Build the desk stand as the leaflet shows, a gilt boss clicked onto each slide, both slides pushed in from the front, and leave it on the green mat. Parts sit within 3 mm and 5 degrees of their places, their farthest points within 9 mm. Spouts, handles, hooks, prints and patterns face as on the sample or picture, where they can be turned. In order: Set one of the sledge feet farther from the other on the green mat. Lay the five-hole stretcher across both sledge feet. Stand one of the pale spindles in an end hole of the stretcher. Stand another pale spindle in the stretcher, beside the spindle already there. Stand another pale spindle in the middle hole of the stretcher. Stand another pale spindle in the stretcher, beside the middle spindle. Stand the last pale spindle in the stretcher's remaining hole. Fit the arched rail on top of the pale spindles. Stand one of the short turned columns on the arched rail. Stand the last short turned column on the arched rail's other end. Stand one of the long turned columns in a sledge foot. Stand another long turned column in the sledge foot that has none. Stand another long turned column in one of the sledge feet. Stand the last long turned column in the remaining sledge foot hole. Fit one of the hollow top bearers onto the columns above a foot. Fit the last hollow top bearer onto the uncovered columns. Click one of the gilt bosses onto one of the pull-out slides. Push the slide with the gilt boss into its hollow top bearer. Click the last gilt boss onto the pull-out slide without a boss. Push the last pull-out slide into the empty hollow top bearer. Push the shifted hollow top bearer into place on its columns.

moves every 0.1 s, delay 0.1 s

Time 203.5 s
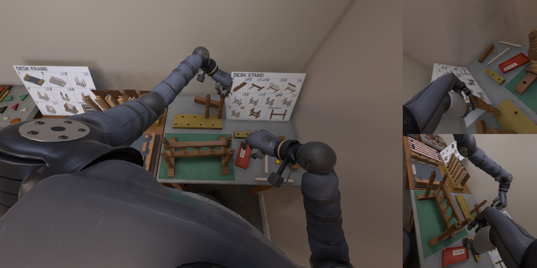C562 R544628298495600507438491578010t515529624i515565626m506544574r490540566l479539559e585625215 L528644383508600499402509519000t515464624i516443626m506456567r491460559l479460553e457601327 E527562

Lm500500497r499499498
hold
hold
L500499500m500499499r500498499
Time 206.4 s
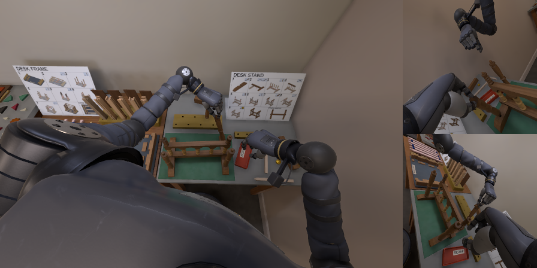C562 R544628298495600507438491578010t515529624i515565626m506544574r490540566l479539559e585625215 L517641347534592479421540547001t515464624i516443625m506455562r490457556l478459551e438615310 E527562

L492503504
L494502504
L496501503
L497501502
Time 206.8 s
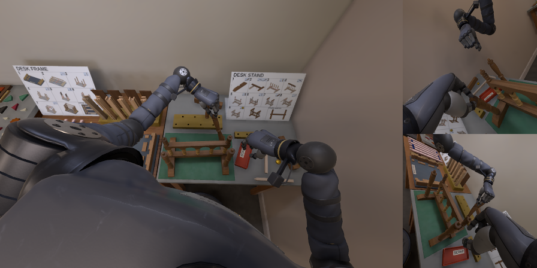C562 R544628298495600507438491578010t515529624i515565626m506544574r490540566l479539559e585625215 L514642349534592479421540547001t515464624i516443625m506455562r490457556l478459551e437615310 E527562

hold
hold
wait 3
L501500499
L505500496501500502500
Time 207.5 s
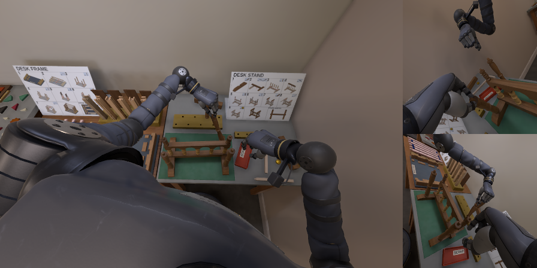C562 R544628298495600507438491578010t515529624i515565626m506544574r490540566l479539559e585625215 L513643350534592479421540547001t515465624i516443625m506455562r490457556l478459551e436614310 E527562

L510499493503500504500
L517496490505500507500
L522494487506500509500
L524495485506500510500
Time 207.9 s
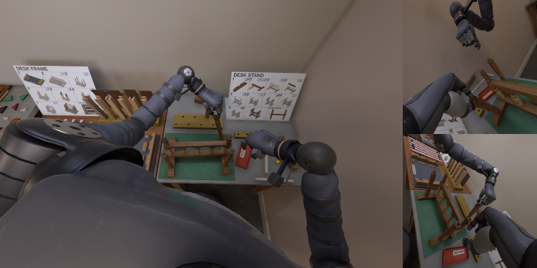C562 R544628298495600507438491578010t515529624i515565626m506544574r490540566l479539559e585625216 L518642347527595484419532549001t515465624i516443625m506455562r490457556l478459551e438615310 E527562

L524496485506500510500
L524498486506500510500
L522499487506500509500
L516500490504500506500
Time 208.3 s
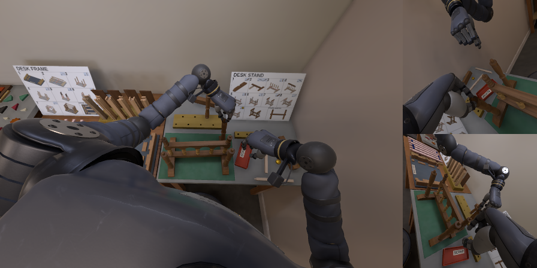C562 R544628298495600507438491578010t515529624i515565626m506544574r490540566l479539559e585625216 L528640341512599492415515551001t515464624i516443625m506455562r490457556l478459551e443614312 E527562

L510501493502500503500
L504502497501500502500
hold
hold
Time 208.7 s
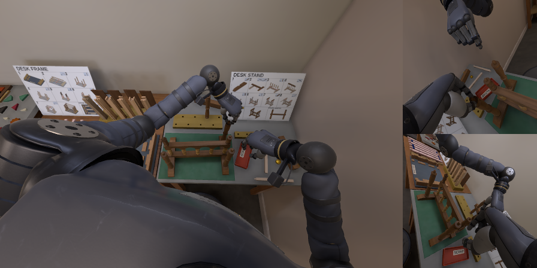C562 R544628298495600507438491578010t515529624i515565626m506544574r490540566l479539559e585625216 L531640339507600496415508552001t515464624i516442625m506455562r490457556l478459551e447614314 E527562

hold
L500503500
L500505500
L499508501
L498512501
L497516501
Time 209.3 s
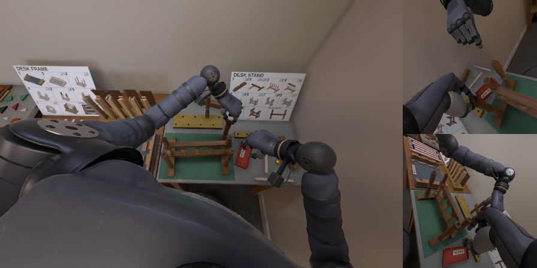C562 R544628298495600507438491578010t515529624i515565626m506544574r490540566l479539559e585625216 L531640339508600496415508552000t514463624i516441626m506455562r490457556l478459551e447614314 E527562

L496519501
L496521501
L497520501
L497521501
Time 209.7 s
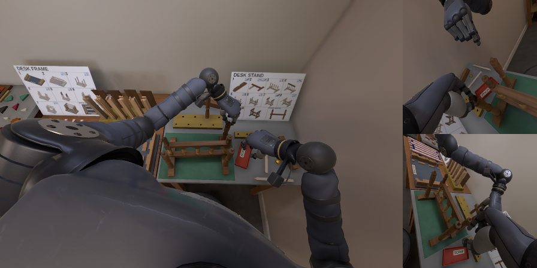C562 R544628298495600507438491578010t515529624i515565626m506544574r490540566l479539559e585626216 L531643340508600497415509552000t514462623i515440626m506455562r490457556l478459551e447614313 E527562

L497522501
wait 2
L498520501
L498516501
L500510500
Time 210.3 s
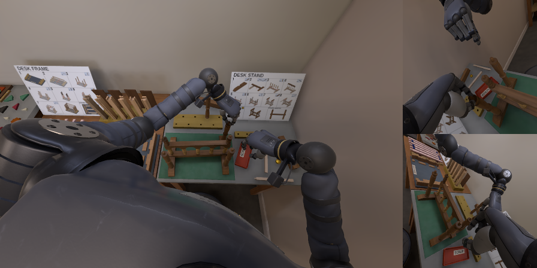C562 R544628298495600507438491578010t515529624i515565626m506544574r490540566l479539559e585626217 L531643340509600497415509552000t514461623i515439626m506455562r490457556l478459551e446615314 E527562

L501504500t501495499i501509498
L501501500t500498499i500503499
L501500500t500499499i500498500
L500499499t500501499i500496500
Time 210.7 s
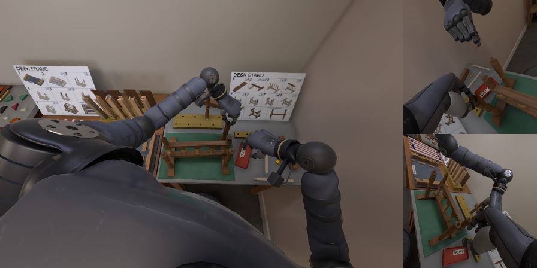C562 R544628298495600507438491578010t515529624i515565626m506544574r490540566l479539559e585625215 L531642339507600496415508552000t514463624i516440626m506455562r490457556l478459551e446614313 E527562

Lt500502500i500496500
Lt500503500i499496500
L499498501t500503500i499497500m500500501e502501498
L498493505500499500500t500504501m500501505r500502504l500500503
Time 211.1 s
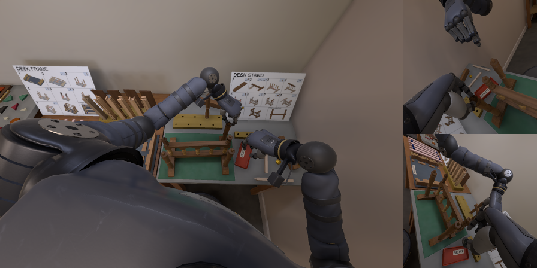C562 R544628298495600507438491578010t515529624i515565626m506544574r490540566l479539559e585625216 L531642339507600496415508552004t514465623i515436626m506455562r490457556l478459551e446614313 E527562

L496488509500497500500t501504501i500501500m500501504r500501504l500501503
L490485522500494500500m500501507r500502507l500502506
L483486534500492500500
L478491543500490500500t500501500r500500503l500500503
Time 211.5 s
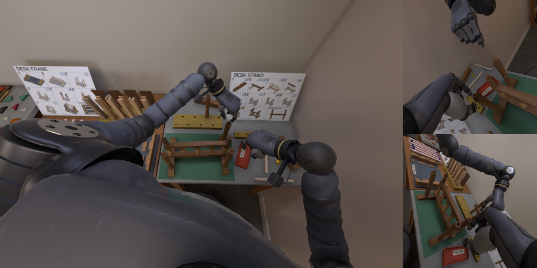C562 R544628298495600507438491578010t515529624i515565626m506544574r490540566l479539559e585625216 L528637346508600496412508546009t515469624i515435626m507457569r490459562l478460556e445612316 E527562

L476497547500489500500t500501500m500500502r500500502l501500502
L475501549500489500500m500500502r500500502
L475505549500490500500m500500502
L476508547500490500500m500500502r500500501l500500501
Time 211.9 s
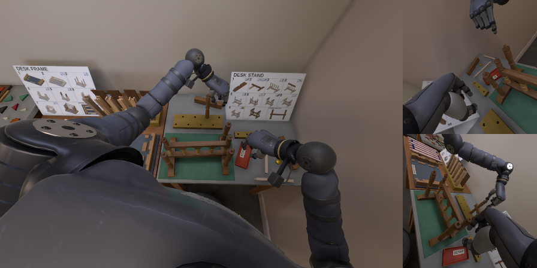C562 R544628298495600507438491578010t515529624i515565626m506544574r490540566l479539559e585625215 L519636363508600497406509534009t515470624i515435626m507457572r490459565l479461559e443608319 E527562

L479510542501491500500m500500502
L484509531501493500500
L490506520501495500500
L495503509
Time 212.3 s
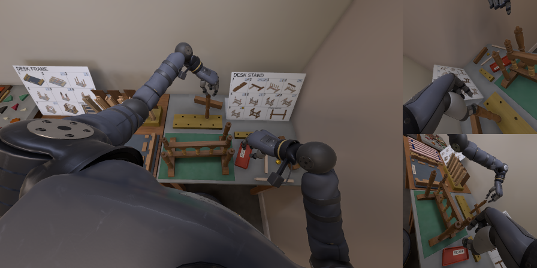C562 R544628298495600507438491578010t515529624i515565626m506544574r490540566l479539559e585625215 L510639380509600498403509522009t515470624i515435626m507457574r490459565l478461560e443603324 E527562

hold
L500500500
hold
hold
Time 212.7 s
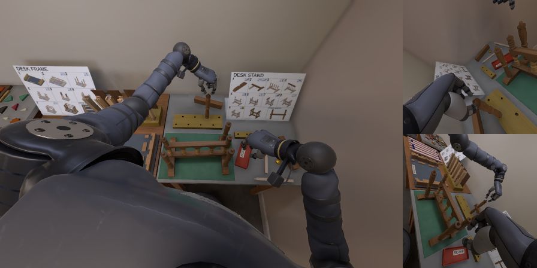C562 R544628298495600507438491578010t515529624i515565626m506544574r490540566l479539559e585625215 L508640383509600499402509520009t515470624i515435626m507457574r490459565l478461560e443603324 E527562

hold
L500502500
L501504500
L501508500499499501500
L500510501
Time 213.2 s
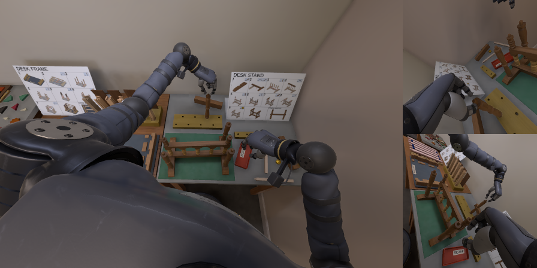C562 R544628298495600507438491578010t515529624i515565626m506544574r490540566l479539559e585625215 L509641383509600499402509520009t515470624i515435626m507457574r490459565l478461560e443603324 E527562

L500508501
L500505500
L500503499
hold
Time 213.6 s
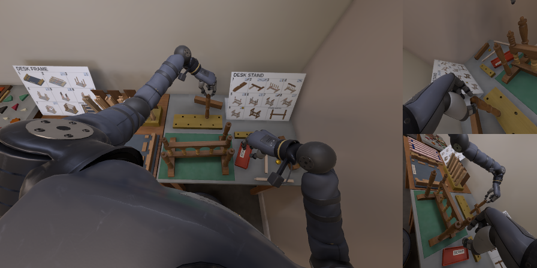C562 R544628298495600507438491578010t515529624i515565626m506544574r490540566l479539559e585625215 L509644383508600498402508519009t515470624i515435626m507457574r490459565l478461560e444603324 E527562

hold
Lt500496500i501507499
hold
Li501506500
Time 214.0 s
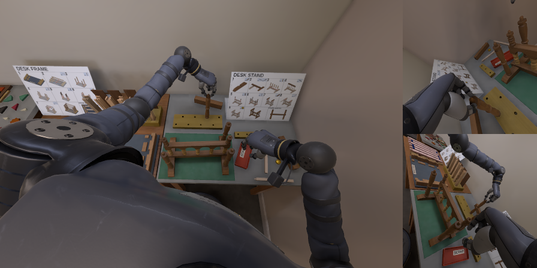C562 R544628298495600507438491578010t515529624i515565626m506544574r490540566l479539559e585625215 L509645383508600498402508519005t515468624i516439625m507457574r490459565l478461560e444603324 E527562

Lt500497500i500504500
Lt501496500i500499500
hold
Lt501498500i501505499
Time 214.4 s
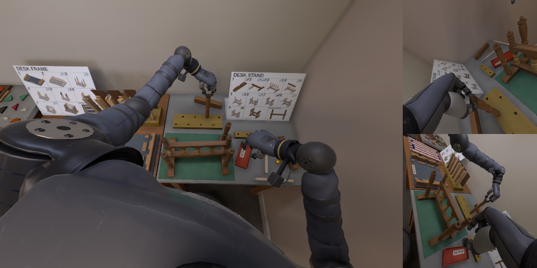C562 R544628298495600507438491578010t515529624i515565626m506544574r490540566l479539559e585625215 L509644383508600498402508519002t515465624i516440626m507457574r490459565l478461560e444603324 E527562

Lt500496498i501512497m500500498r500500498l501500498
Lt500494498i502513497m500500497r500500497
Lt501491497m500500497l501500497
Li501508497m500500497r500500497
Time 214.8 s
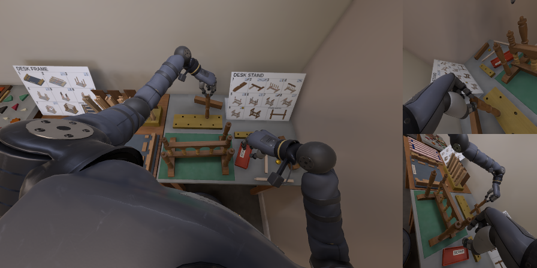C562 R544628298495600507438491578010t515529624i515565626m506544574r490540566l479539559e585625215 L509644383508600498402508519001t515467624i516445626m507457572r490459563l479461558e444603324 E527562

Lt500491497m500500497r500500497l501500497
Lm500500497
Lm500500497r500500497l500500498
Lm500500497l500500498
L500499500
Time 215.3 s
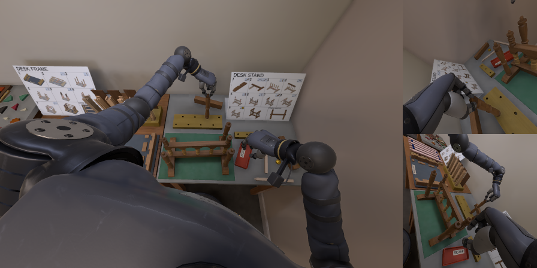C562 R544628298495600507438491578010t515529624i515565626m506544574r490540566l479539559e585625215 L509645383508600498402508519001t515466624i516444625m507456568r490460560l479461554e444603324 E527562

L500497500t501491498m500500497r500499498l500499498
L499494499
L496490497500500499500
L489488493500500498500m500499498r499499499l500499499
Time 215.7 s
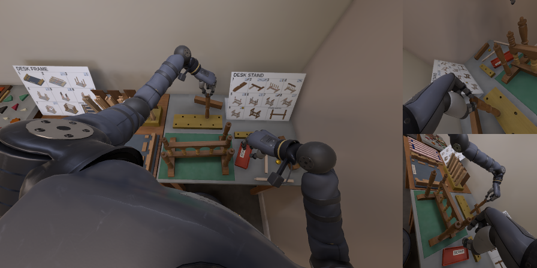C562 R544628298495600507438491578010t515529624i515565626m506544574r490540566l479539559e585625215 L508643383508600498402508519001t515466624i516444625m507456564r491459557l479460552e443603324 E527562

L481486487500500497500
L471488481499500496500
L463491475498500495500r500499499l500499499
L457494471498500495500
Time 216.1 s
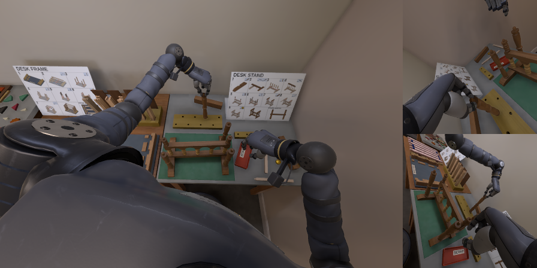C562 R544628298494600507438491578010t515529624i515565626m506544574r490540566l479539559e585625215 L501638378512599498403512519001t515466624i516444625m507455563r490458556l478459551e434605320 E527562

L455495469499500494500
L455496468499500494500
L455498468498501494500
L455499469498501494500
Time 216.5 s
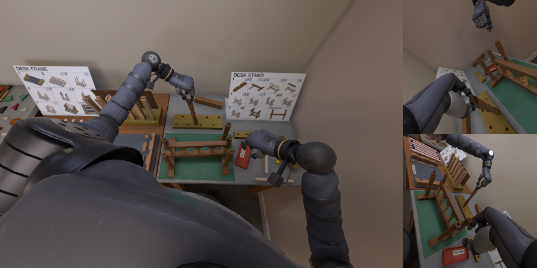C562 R544628298494600507438491578010t515529624i515565626m506544574r490540566l479539559e585625215 L483636365520598497404521518001t515466624i516444625m507455563r490457556l478458550e415608306 E527562

L454500469498500494500e469500461
L454501469498500494500
L454502469498500493500
L457503471498500493500
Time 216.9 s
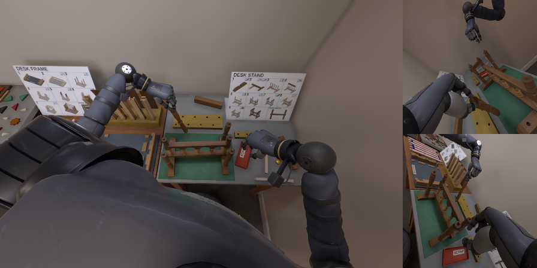C562 R544628298494600507438491578010t515529624i515565626m506544574r490540566l479539559e585625215 L464635351529596495406529518001t515466624i516444625m507455563r490457556l478458550e401608289 E527562

L461505474498500494500
L468506480498501495500
L477506486498501497500
L487505492499500498500
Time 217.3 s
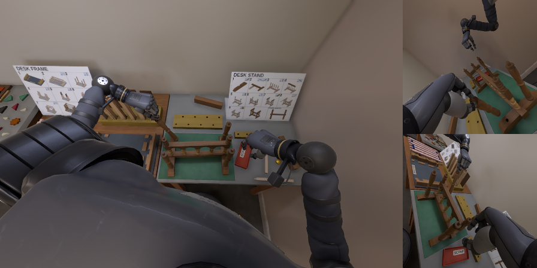C562 R544628298495600507438491578010t515529624i515565626m506544574r490540566l479539559e585625216 L448637340538592493409538518001t515466624i516444625m507455563r490457556l478458550e395607275 E527562

L495504496499500499500
L499502499
L500501500
hold
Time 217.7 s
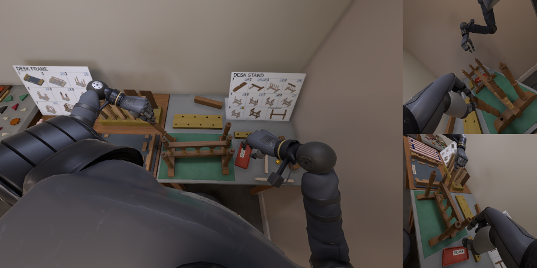C562 R544628298495600507438491578010t515529624i515565626m506544574r490540566l479539559e585625215 L444638338540591492410540517001t515466624i516444625m507455563r490457556l478458550e395607273 E527562

hold
hold
L500501500
L499503501
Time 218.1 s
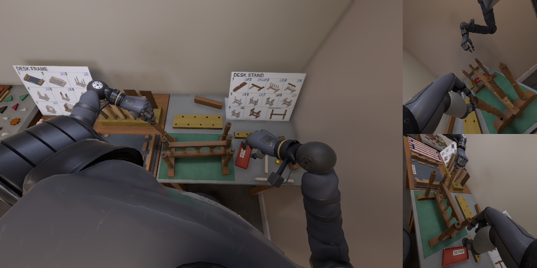C562 R544628298495600507438491578010t515529624i515565626m506544574r490540566l479539559e585625215 L444638338539592491410540517001t515466624i516444625m507455563r490457556l478458550e395607273 E527562

L497505502
L494507502
L492506502
L491505502
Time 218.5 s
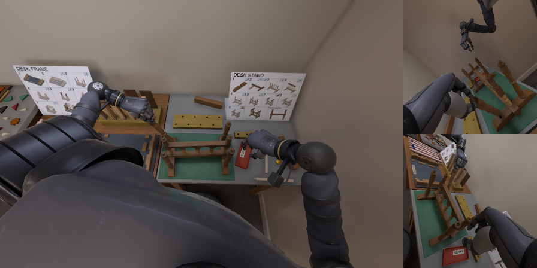C562 R544628298495600507438491578010t515529624i515565626m506544574r490540566l479539559e585625215 L442641338539592491410540517001t515466624i516444625m507455563r490457556l478458550e395607273 E527562

L491504502
L492503502
L493502502
L494502501
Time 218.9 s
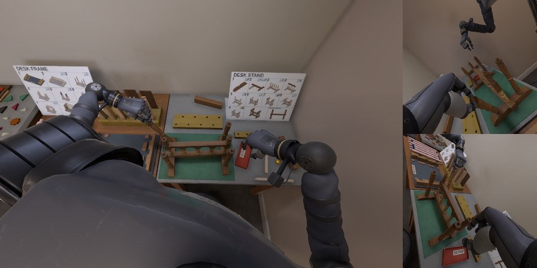C562 R544628298495600507438491578010t515529624i515565626m506544574r490540566l479539559e585625215 L439642339540591491410541517001t515466624i516444625m507455563r490457556l478458550e395606274 E527562

L496501501
L498500500
L499500500t502490497
hold
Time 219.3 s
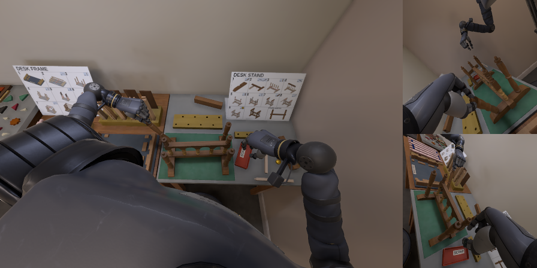C562 R544628298495600507438491578010t515529624i515565626m506544574r490540566l479539559e585625215 L437643340540591491410540517001t515466624i516444625m507455563r490457556l478458550e394606274 E527562

hold
hold
hold
L502500499500500501500
L507500498501500503500
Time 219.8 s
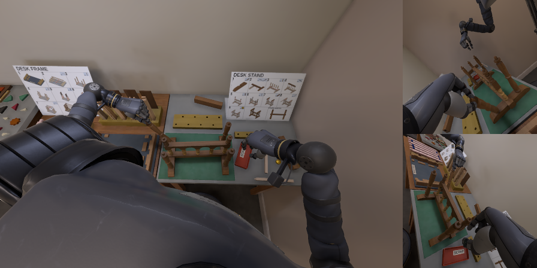C562 R544628298495600507438491578010t515529624i515565626m506544574r490540566l479539559e585625215 L437643340540591491410540517001t515466624i516444625m507455563r490457556l478458550e394606274 E527562

L513498497502500505500
L520496495502500508500
L525495494502500510500
L529495494502499512500
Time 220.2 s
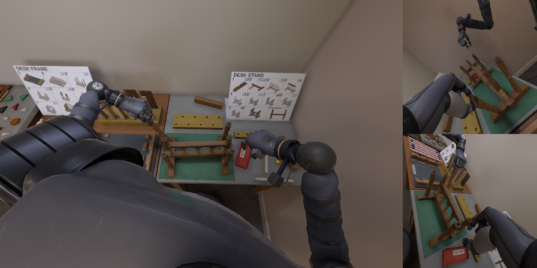C562 R544628298495600507438491578010t515529624i515565626m506544574r490540566l479539559e585625216 L442642339533594493408534518001t515466624i516444625m507455563r490457556l478458550e394606273 E527562

L530497494503499512500
L529499494503500511500
L526500494502500510500
L519501496501500507500
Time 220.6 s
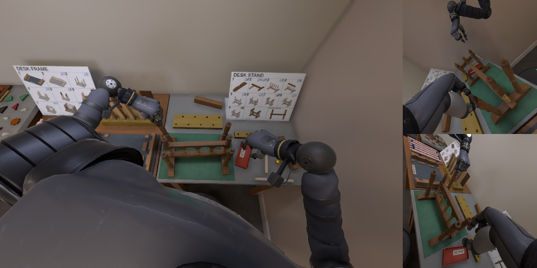C562 R544628298495600507438491578010t515529624i515565626m506544574r490540566l479539559e585625216 L453640337516599497403516519001t515465624i516443626m507455563r490457556l478458550e393605275 E527562

L512502498501500505500
L506502499
hold
hold
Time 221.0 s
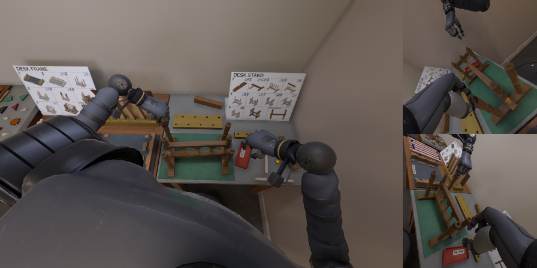C562 R544628298495600507438491578010t515529624i515565626m506544574r490540566l479539559e585625216 L459640335508600499402508519001t515465624i516443626m507455563r490457556l478458550e393605277 E527562

hold
L500503500
L500505500
L499508500
L498511500
L498514500
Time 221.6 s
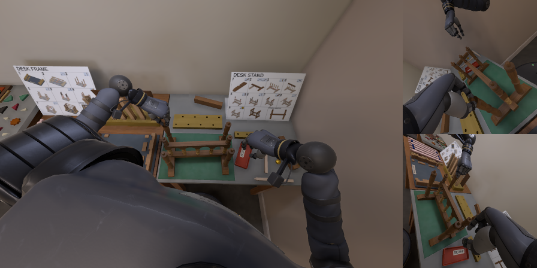C562 R544628298495600507438491578010t515529624i515565626m506544574r490540566l479539559e585625216 L459641336508600499402508519000t515464624i516443626m507455563r490457556l478458550e394605277 E527562

L498516500t501493498
L498517500
L498517500
L498519500
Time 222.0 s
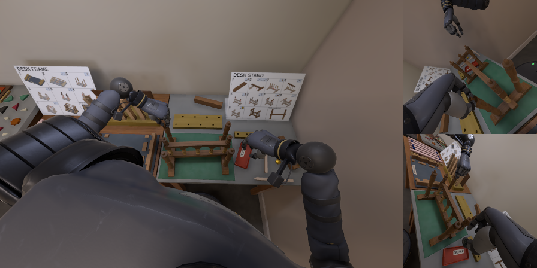C562 R544628298495600507438491578010t515529624i515565626m506544574r490540566l479539559e585626216 L458643336508600500402508519000t515463623i516442626m507455563r490457556l478458550e394606277 E527562

L498520500
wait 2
Rt500499500i500501500m500500501
Rt499490502i500512502m499501511
Rt499476502i503526502m498513534
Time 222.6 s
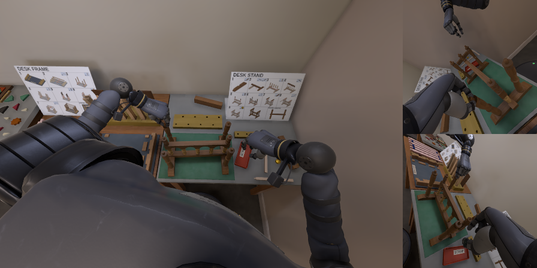C562 R544628298495600507438491578010t515529624i515565626m506544574r490540566l479539559e585626217 L458643337509600501402508519000t515463623i516441626m507455563r490457556l478458550e394606277 E527562

Rt500465500i507534499m498541547
Rt501469497i507527496m500553537
Ri506515496m502547515
Rm502526502
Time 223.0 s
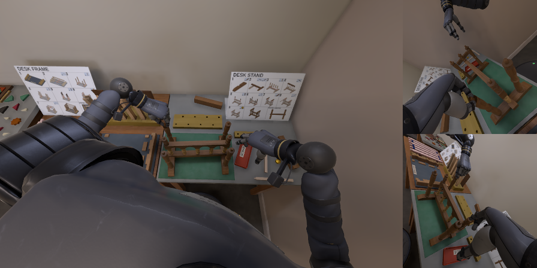C562 R544628298495600507438491578080t515495625i521600626m504580624r490540566l479539559e585626217 L458643337509600501402508519000t515463623i516441626m507455563r490457556l478458550e394606277 E527562

Rm501511499
hold
R501502505500501500500t500508501i500487501m500491499 L499519500
R505505506500504500500t500511501i500483501m500488500 L499516500
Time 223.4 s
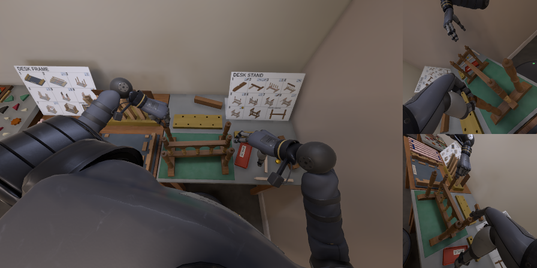C562 R544628299494600507438491578096t515488623i524605624m506606625r490540566l479539559e585626217 L458643337509600501402508519000t515463623i516441626m507455563r490457556l478458550e394606277 E527562

R511509507499508500500t500514501i500486501m500488500 L499512500
R517513509499513500500t500512500i500487500m500487500 L500507500
R521516510499517500500t500512500i500487500m500488500 L501503500t501497500i501506499
R523518510499519500500t500513500i500490500m500488500 L501501500t500499500i500499500
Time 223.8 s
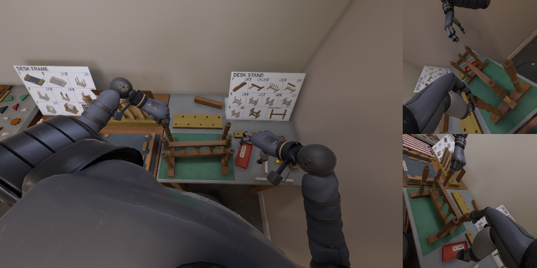C562 R549631300495600507447491584070t515503625i524587625m506591625r490540566l479539559e584626213 L458642336508600500402508519000t515464623i516442626m507455563r490457556l478458550e394605277 E527562

R525519509499519500500t500510500m500494500e487504488 L500500500t500500499i500497500
R525519508499519500500t500503500i500498500m500495500 L500500500t500502499i500496500
R525519508500519500500t500503500m500496500 Lt500503500i499496500
R525518509500519500500i500498500m500498500r500500499 Lt500503500
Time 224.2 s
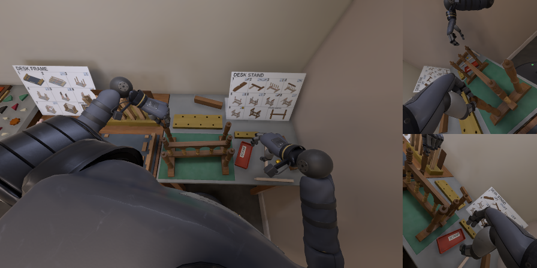C562 R559639303497600506472493596047t515515624i524577625m506579625r490540566l479539559e580627207 L458642335508600499402508519003t515465623i516439626m507455562r490457556l478458550e394605276 E527562

R525519509499519500500t500507499i500496499m500497499r500500497l500500498 L500496500i499496500m500500502r500501502l500501501
R525519509499519500500t500501500i500499500m500499500r499500500l500500501 L500490500t500502501i500498500m500501507r500502506l501502505
R525519509500519500500i500502500r500500501l500500501 L500482500t500502501m500501505r500501505l500501504
R524519509500519500500 L500474500i500501499m500502505r500501503l500500504
